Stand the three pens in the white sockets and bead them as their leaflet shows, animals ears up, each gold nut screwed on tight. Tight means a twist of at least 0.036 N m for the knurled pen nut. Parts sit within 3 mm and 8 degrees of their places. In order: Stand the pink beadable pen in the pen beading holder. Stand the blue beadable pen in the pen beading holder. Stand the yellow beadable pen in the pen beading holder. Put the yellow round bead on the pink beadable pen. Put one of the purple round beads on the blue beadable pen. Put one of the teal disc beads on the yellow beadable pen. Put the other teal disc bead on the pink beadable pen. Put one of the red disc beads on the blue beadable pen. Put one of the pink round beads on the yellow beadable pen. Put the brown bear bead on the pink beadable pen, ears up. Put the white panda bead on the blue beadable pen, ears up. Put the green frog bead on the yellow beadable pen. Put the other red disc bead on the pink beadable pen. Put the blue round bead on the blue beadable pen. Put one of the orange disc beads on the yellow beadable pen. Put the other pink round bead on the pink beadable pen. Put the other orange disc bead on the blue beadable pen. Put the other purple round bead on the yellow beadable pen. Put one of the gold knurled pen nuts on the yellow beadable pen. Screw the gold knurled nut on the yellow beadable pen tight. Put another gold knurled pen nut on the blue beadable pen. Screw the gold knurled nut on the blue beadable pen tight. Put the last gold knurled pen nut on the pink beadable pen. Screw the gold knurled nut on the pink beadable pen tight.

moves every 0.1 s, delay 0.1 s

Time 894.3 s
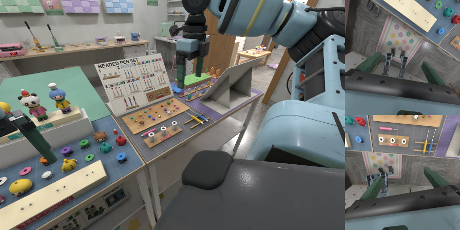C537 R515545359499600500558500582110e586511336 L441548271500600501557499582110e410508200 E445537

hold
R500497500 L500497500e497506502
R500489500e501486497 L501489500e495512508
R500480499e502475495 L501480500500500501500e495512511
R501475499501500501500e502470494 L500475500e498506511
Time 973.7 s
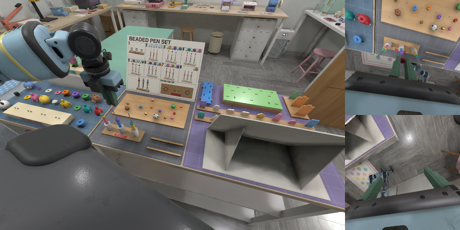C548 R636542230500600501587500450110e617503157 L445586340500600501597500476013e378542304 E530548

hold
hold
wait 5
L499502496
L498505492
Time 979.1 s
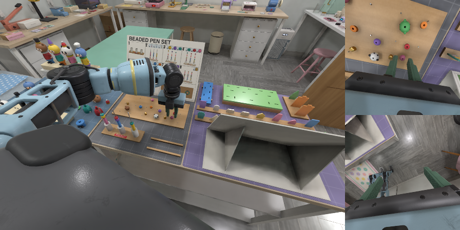C548 R636542230500600501587500450110e617503157 L500623358500600500597500476027e428558329 E530548

L500507500
L500503500
hold
L500500500500500500497
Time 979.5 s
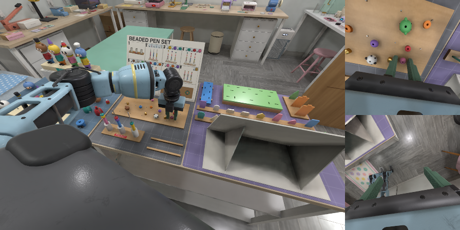C548 R636542230500600501587500450110e617503157 L500626358500600500597500476027e429560329 E530548

hold
L500500500500500500497
hold
L500500500500500500497
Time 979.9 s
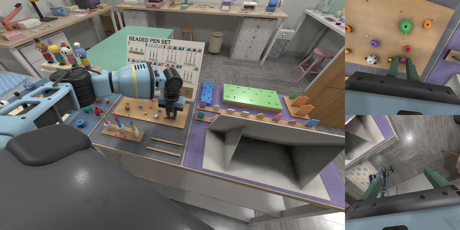C548 R636542230500600501587500450110e617503157 L500626358500600500597500476021e429560329 E530548

hold
L500500500500500500497
hold
L500500500500500500497
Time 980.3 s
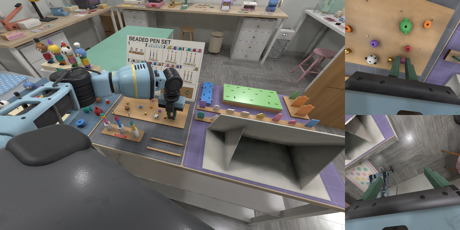C548 R636542230500600501587500450110e617503157 L500626358500600500597500476015e429560329 E530548

hold
L500498500
L500491500
L499482499
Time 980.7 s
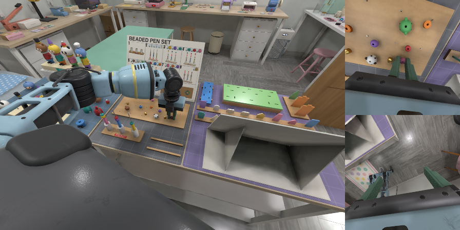C548 R636542230500600501587500450110e617503157 L500626358500600500597500476015e429560329 E530548

L494468496e491483502
L487458493
L478455488
L470460483
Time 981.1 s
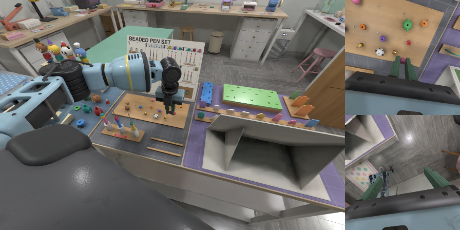C548 R636542230500600501587500450110e617503157 L497613356500600500597500476015e424554329 E530548

L465462481
L464464480
L463465479
L461469478
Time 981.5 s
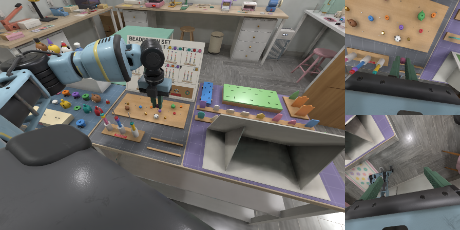C548 R636542230500600501587500450110e617503157 L483596349501600501597500476015e409547326 E530548

L459477476e462487480
L459485476
L467493481
L479499488
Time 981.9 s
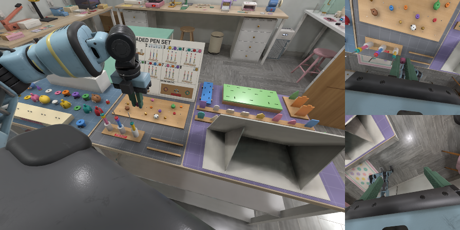C548 R636542230500600501587500450110e617503157 L466586339501600501597500476015e392543317 E530548

L490501494
L496501498
hold
hold
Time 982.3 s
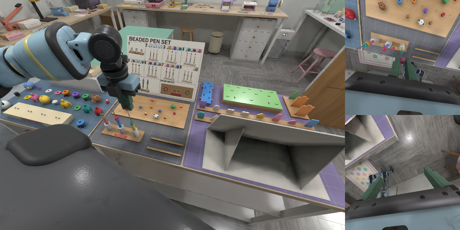C548 R636542230500600501587500450110e617503157 L460586335500600500597500476015e387542313 E530548

hold
hold
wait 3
L498502496
L498505493
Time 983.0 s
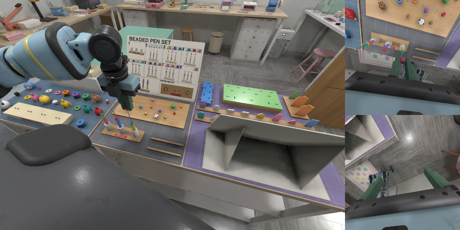C548 R636542230500600501587500450110e617503157 L460586335500600500597500476015e387542313 E530548

L498506495
L499505498
L500506500
L500508500
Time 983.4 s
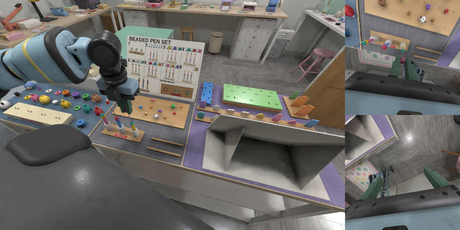C548 R636542230500600501587500450110e617503157 L460588333500600500597500476015e386543312 E530548

L500517500
L500526500
L500530501
L500529500
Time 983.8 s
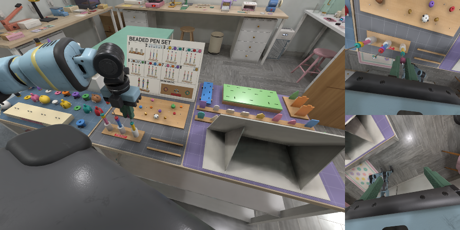C548 R636542230500600501587500450110e617503157 L460597333500600500597500476015e385545312 E530548

L500520500
L500509500
hold
hold
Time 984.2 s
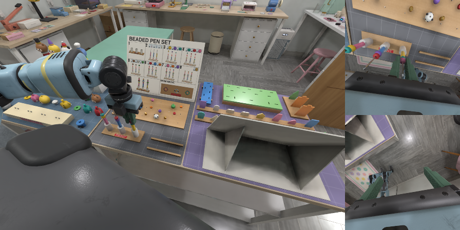C548 R636542230500600501587500450110e617503157 L460604334500600500597500476015e385547312 E530548

hold
L500500500500500500514
hold
hold
hold
